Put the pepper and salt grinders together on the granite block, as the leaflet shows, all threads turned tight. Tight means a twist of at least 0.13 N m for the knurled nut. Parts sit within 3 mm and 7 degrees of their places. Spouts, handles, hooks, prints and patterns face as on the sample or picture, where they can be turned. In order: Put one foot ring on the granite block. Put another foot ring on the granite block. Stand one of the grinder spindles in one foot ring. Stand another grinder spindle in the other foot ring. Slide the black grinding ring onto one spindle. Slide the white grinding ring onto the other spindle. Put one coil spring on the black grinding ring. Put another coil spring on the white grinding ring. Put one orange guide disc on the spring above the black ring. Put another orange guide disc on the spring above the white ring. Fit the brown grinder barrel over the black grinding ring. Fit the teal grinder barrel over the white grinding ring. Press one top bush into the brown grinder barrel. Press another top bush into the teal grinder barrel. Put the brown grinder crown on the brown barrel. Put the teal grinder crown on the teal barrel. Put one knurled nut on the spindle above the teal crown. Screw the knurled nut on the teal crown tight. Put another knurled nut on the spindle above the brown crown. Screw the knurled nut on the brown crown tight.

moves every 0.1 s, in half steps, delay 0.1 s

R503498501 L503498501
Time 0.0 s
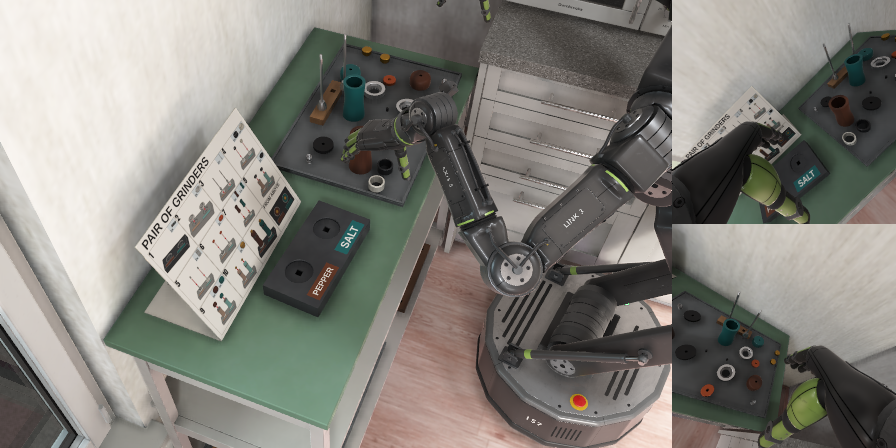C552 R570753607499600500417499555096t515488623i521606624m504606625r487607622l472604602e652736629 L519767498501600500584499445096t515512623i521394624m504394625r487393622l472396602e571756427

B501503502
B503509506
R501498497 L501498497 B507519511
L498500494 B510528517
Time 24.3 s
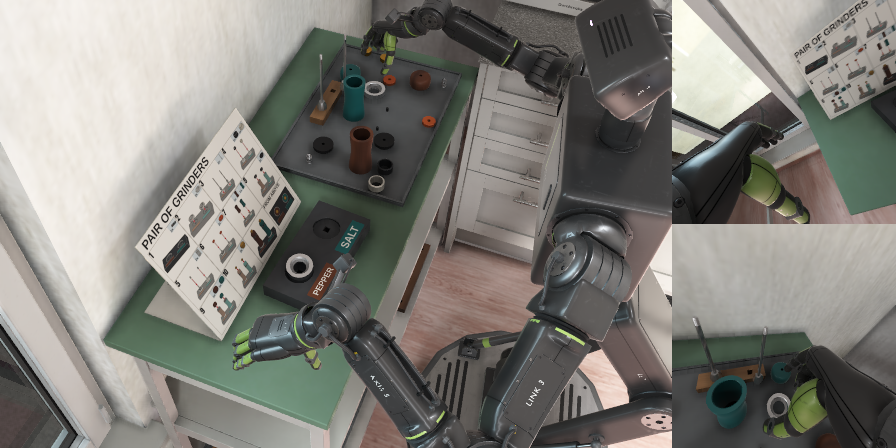C552 R521797613467593482451499587050t514502625i515591625m506543574r490540566l479540559e617772569 L474767392501600500597499475096t515512623i521394624m504394625r487393622l472396602e547756342

R506574510
R504554502502502500500
R502534498
R500516498
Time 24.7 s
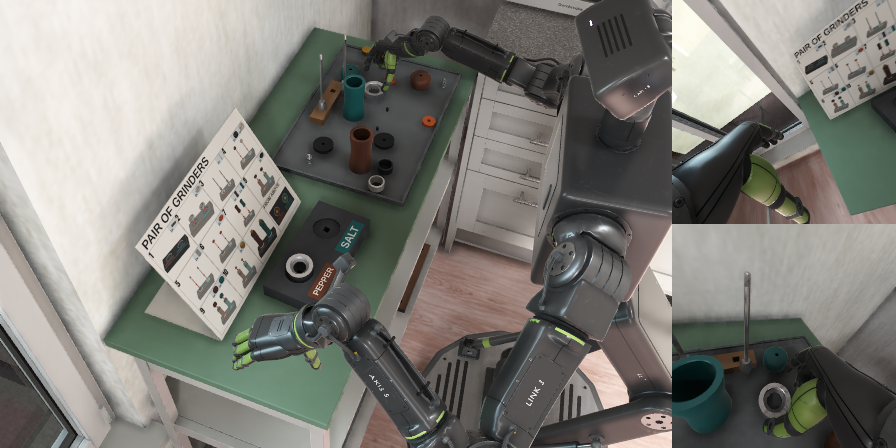C552 R523813617466593484455499589050t514502625i515591625m506543574r490540566l479540559e617777565 L474767392501600500597499475096t515512623i521394624m504394625r487393622l472396602e547756342

R502506498
R502500500
hold
hold
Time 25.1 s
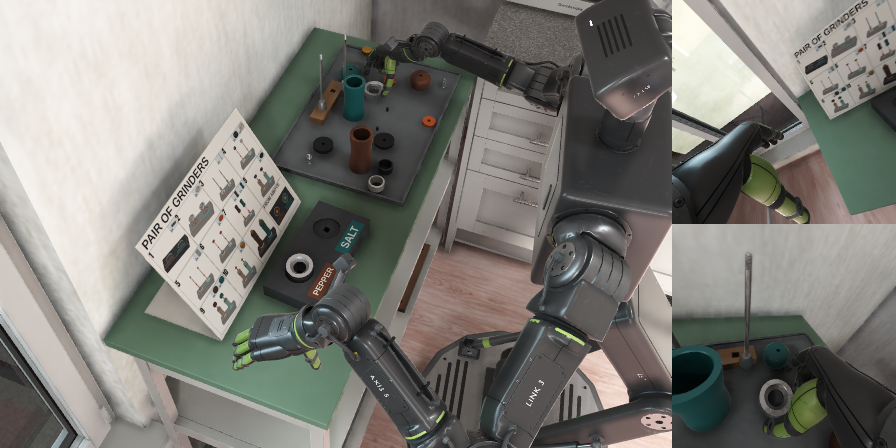C552 R523816617466593485455498589050t514502625i515591625m506543574r490540566l479540559e617778564 L474767392501600500597499475096t515512623i521394624m504394625r487393622l472396602e547756342

hold
hold
R500498498
R500498496
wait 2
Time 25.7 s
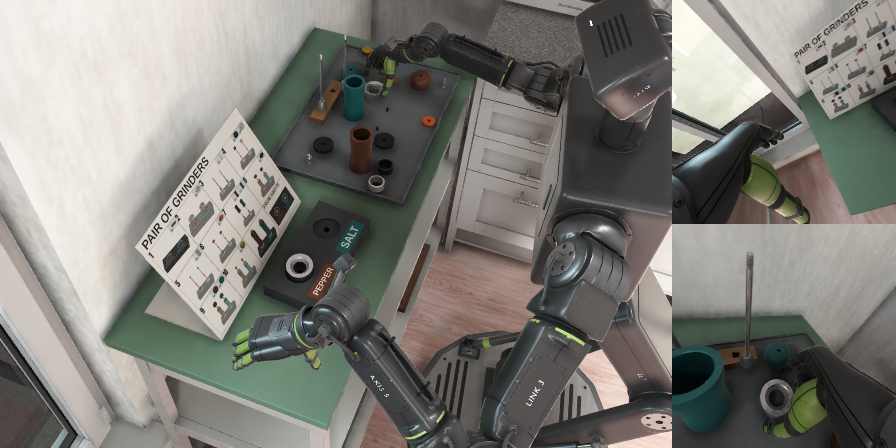C552 R523816617466593485455498589050t514502625i515591625m506543574r490540566l479540559e617778564 L474767392501600500597499475096t515512623i521394624m504394625r487393622l472396602e547756342

hold
R502506498498502500500t500504500i500494500
R502514498
R500516500i500495500
R500514500t500504500i500495500
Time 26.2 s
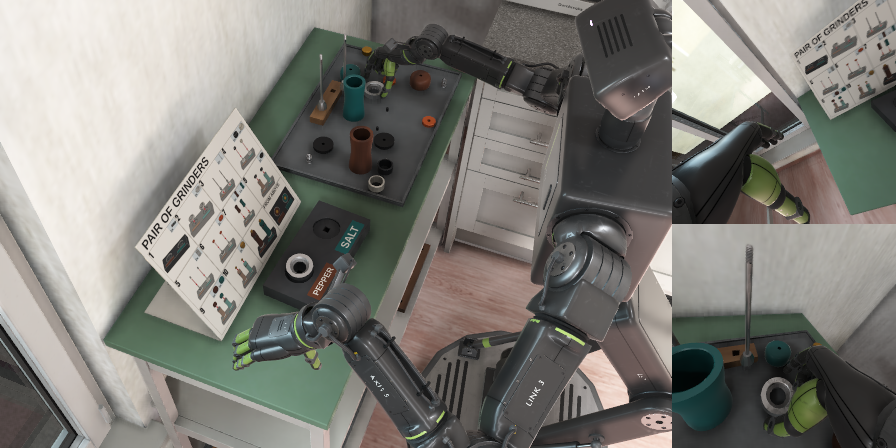C552 R523818617466593484456499590045t515505625i515587625m506543574r490540566l479540559e616779564 L474767392501600500597499475096t515512623i521394624m504394625r487393622l472396602e547756342

R502508500i500495500
R502502498t500503500i500495500
Rt500503500i500495500
Rt500503500i500495500
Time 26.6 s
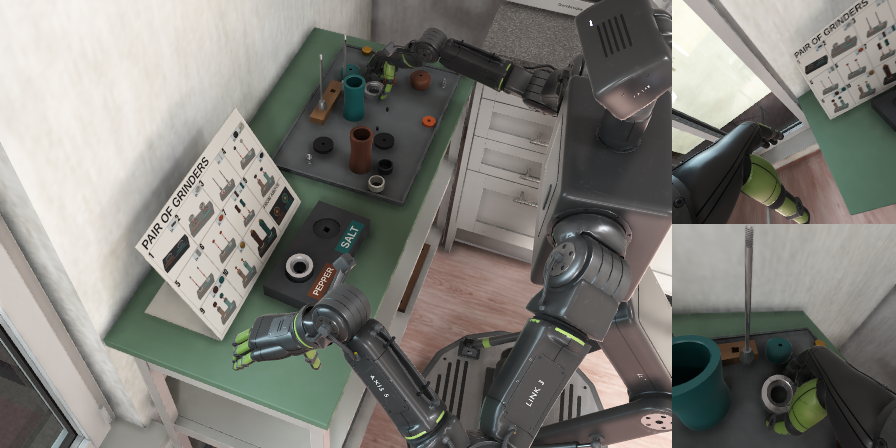C552 R522820617466593484456499590039t515508625i515581625m506543574r490540566l479540559e616779563 L474767392501600500597499475096t515512623i521394624m504394625r487393622l472396602e547756342

Rt500503500i500495500
Rt501501500i501498500
Rt501506500i501494500m500500499r500500499l500500499
Rt501510500i501490499m500500497r500500497l500500497
Rt501512499i501489498
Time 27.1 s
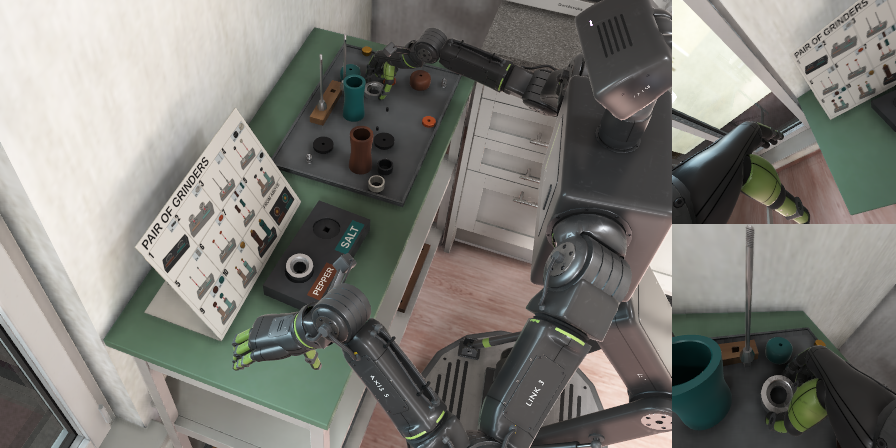C552 R522820617466593484456499590035t515510625i515577626m506543573r490540565l479540558e616779563 L474767392501600500597499475096t515512623i521394624m504394625r487393622l472396602e547756342

Rt501513499i501488498m500500497r500500497l501501498
R502494500m500500497r500500497l501501498
R502478500m500500497l501501498
R502456500m500500497r500500497l500500498
